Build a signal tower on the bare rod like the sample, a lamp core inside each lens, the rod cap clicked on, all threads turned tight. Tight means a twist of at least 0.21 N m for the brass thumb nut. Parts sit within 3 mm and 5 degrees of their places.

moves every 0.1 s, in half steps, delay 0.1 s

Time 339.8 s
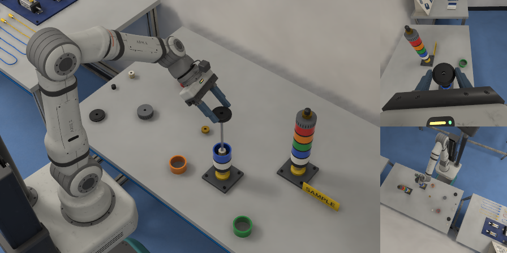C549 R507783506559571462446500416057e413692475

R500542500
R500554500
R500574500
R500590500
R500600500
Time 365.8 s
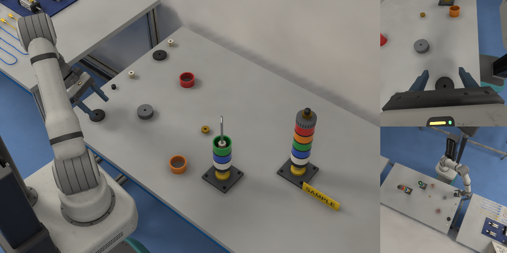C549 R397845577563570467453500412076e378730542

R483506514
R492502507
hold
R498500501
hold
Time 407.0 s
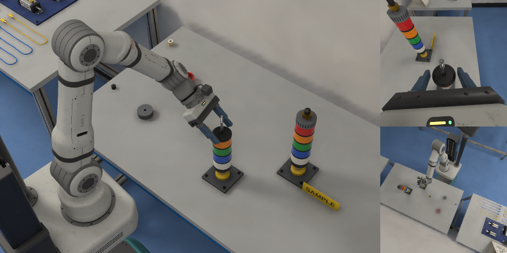C549 R508804505560571462446500416074e424695485

hold
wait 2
R487496506
R475492514
R457486531
R445484545500498500466
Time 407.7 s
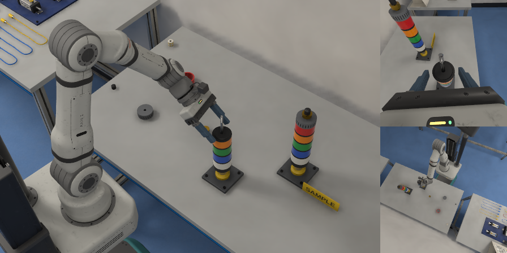C549 R504802508560571462446500416074e422694484

R442492569500492500500
R447504590500484500500
R456516606500478500500
R464524610500476500500
R470528610501474502500
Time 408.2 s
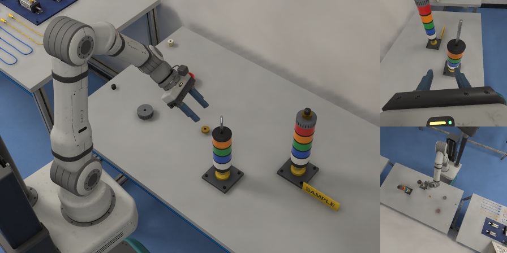C549 R491804532565570470459500409044e419696492

R475530613501472502500
R476532615503472501500
R476534615502472499500
R478534614500472500500
R480534614501470502500
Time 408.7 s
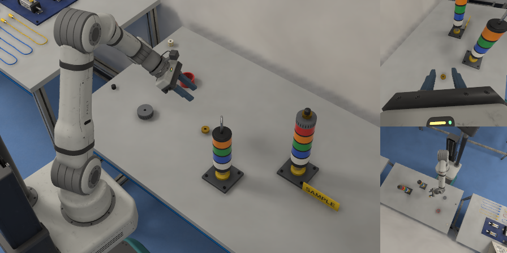C549 R484812561570570487482499402040e420702509

R480534616501470502500
R480534614502470499500
R478534616502470499500
R478534616500472500500
R478534614500472500500
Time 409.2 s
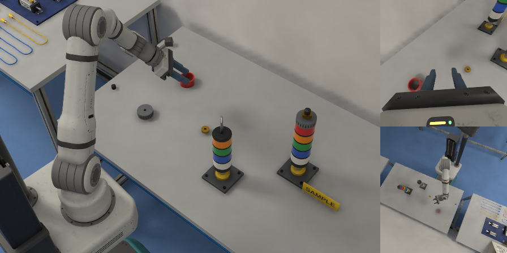C549 R479820590571571505507499400040e420712525

R476536615503470501500
R478534614503470501500
R478534614500470500500
R478534614500470500500
R478534614502470499500
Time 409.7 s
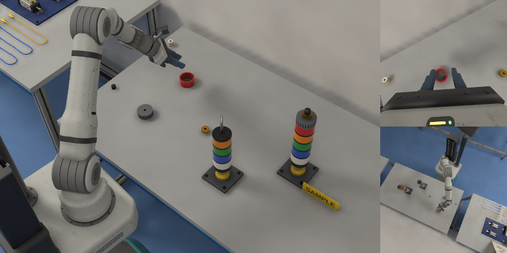C549 R473829620567571522532499405040e419724540

R476532615502470499500
R476534615500472500500
R476534615500472500500
R476534615503470501500
R476534615503470501500
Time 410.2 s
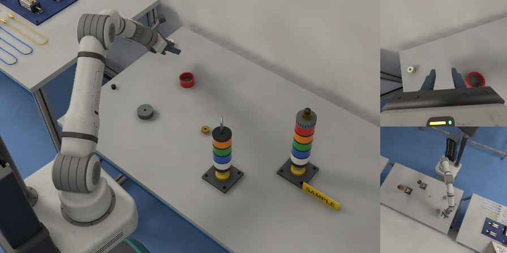C549 R466838649559571538555499416040e419741553

R477532612502472499500
R480530601502474499500
R484526587502476499500
R488518567502482499500
R493514549502488499500
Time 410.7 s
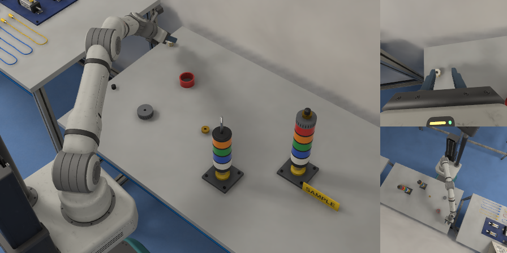C549 R461846673550571550571499430040e419762562

R495508529502492499500
R499504515
R500500506500498500500
hold
hold
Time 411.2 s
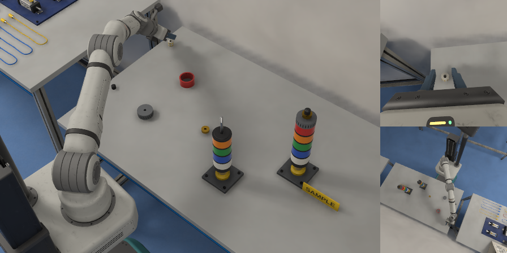C549 R460847677548571552573500432040e419766563

hold
R502514499
R502528499
R504540501
R503540501
R502530499
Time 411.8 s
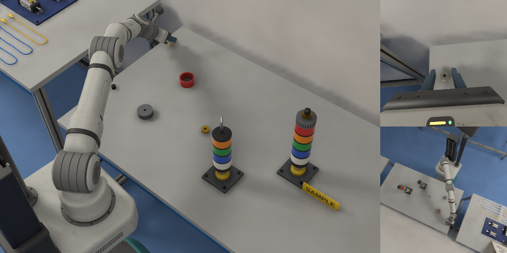C549 R461853677548571552573500432040e419772564

R499516498
R500506500
R500502500
hold
R499498498500500500471
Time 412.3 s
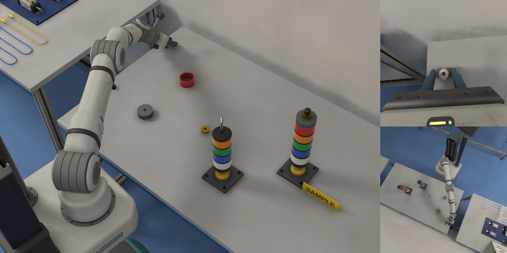C549 R461856678548571552573500432040e419773564

hold
hold
R500498500
hold
hold
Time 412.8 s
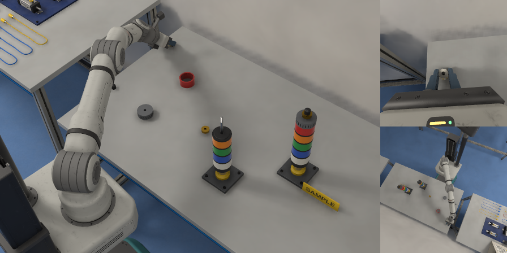C549 R461856677548571552574500432022e419773564

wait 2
R500486500
R501470497
R503448484500504500500
R510436465500508500500
R517428442500514500500
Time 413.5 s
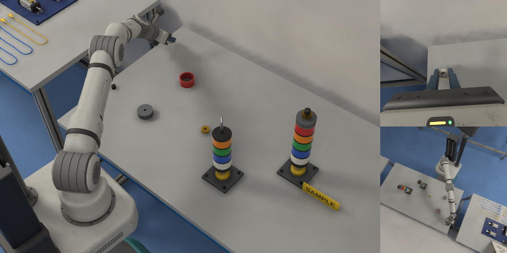C549 R462847674550570551572500430022e419763562

R524430419500518500500
R528436405498522501500
R530444398498524501500
R532450395498526501500
R531452393500526500500
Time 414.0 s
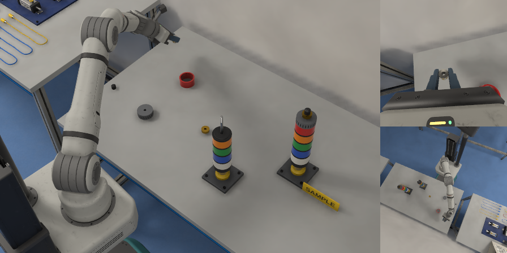C549 R469831651558571541557500418022e420738550

R532454391500526500500
R532456391498526501500
R533456393498526501500
R531454393498526501500
R531454393497526499500
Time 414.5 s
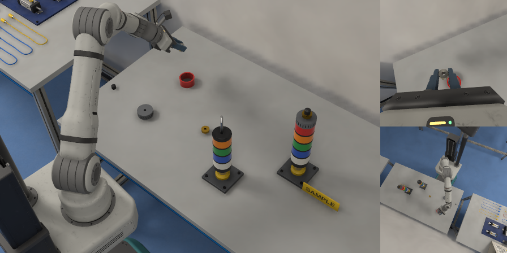C549 R477819623565571527538501407022e421720535

R531454393497526499500
R531454393500526500500
R531452393500526500500
R531450393500526500500
R529450394498526501500
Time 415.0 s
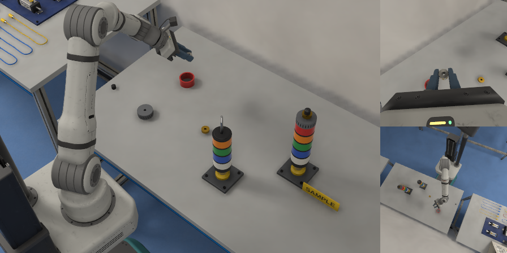C549 R485806595570571512516501401022e421707518

R529450394498526501500
R530448396498526501500
R530450396498526501500
R530450396499526498500
R529450394499524498500
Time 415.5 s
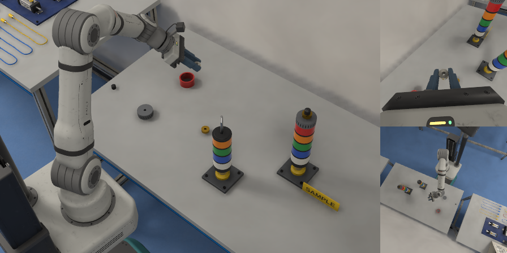C549 R492793568571571496494500400022e419698500

R529452394498526501500
R528454392498526501500
R528458392498526501500
R530460390500526500500
R530464390500528500500
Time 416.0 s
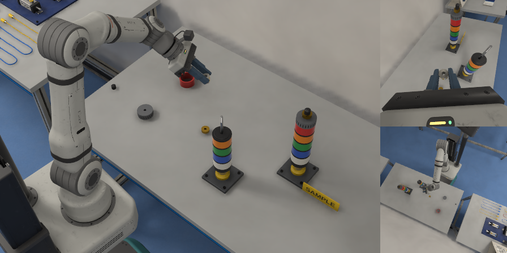C549 R499782540568571481472500404022e415693483

R532472389497528499500
R530480390497528499500
R526490397500524500500
R521496409500522500500
R516502432498516501500
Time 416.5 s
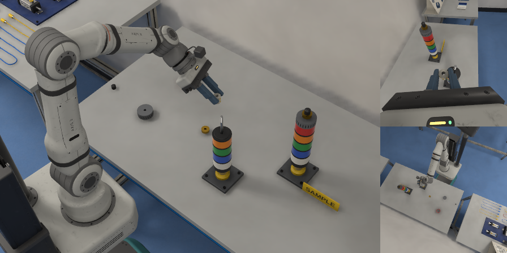C549 R506778512562571466452501412022e411692474

R513506456498512501500
R509506474
R505504484500504500500
hold
hold
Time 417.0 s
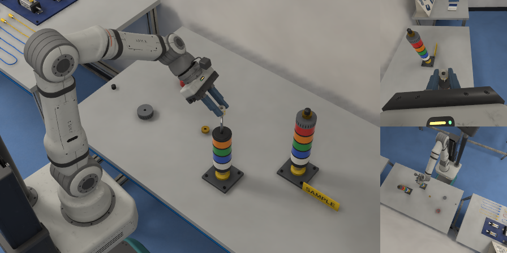C549 R508779505560571462446500416022e412692474

hold
R500504500
R500510500
R500514500
R500516500
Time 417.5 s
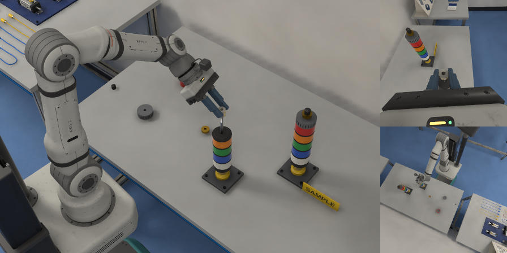C549 R508781505559571462446500416022e412692474

R500520500
R500528500
R500542500
R500554500
R500558500
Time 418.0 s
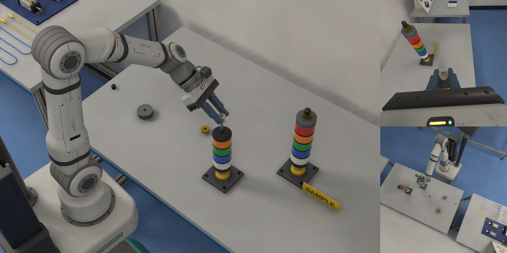C549 R508790505560571462446500416022e417693478

R500556500
R500542500
R498528501
R498514501
R500508500
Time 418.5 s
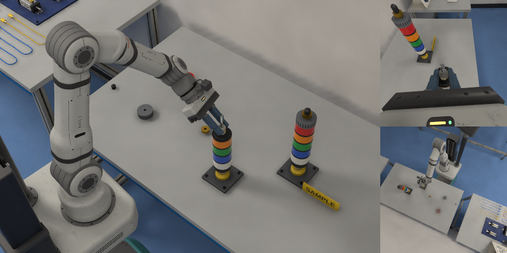C549 R508800505560571462446500416022e422694483

hold
hold
R500500500500500500516
hold
hold
hold
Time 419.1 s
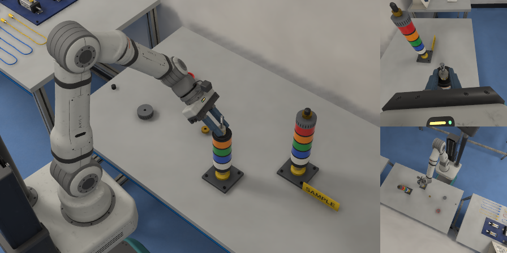C549 R508800505560571462446500416034e422694483

hold
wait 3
R489496506
R476492516
R457486529
R446488542500500500537
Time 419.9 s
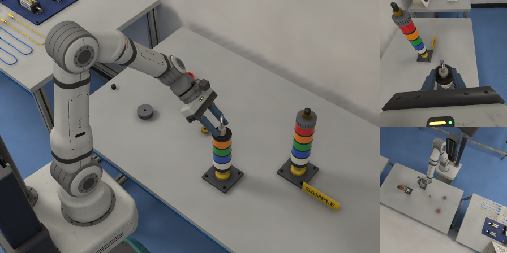C549 R505799508560571462446500416038e419694482

R448502567
R457522587
R471538600
R482546600
R488550600
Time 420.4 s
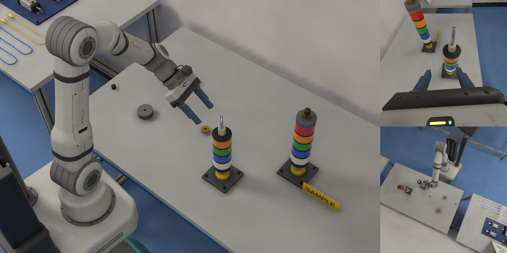C549 R493804530560570462446500416075e423698496

R490554600
R490554600
R489552598
R488550599
R486548599
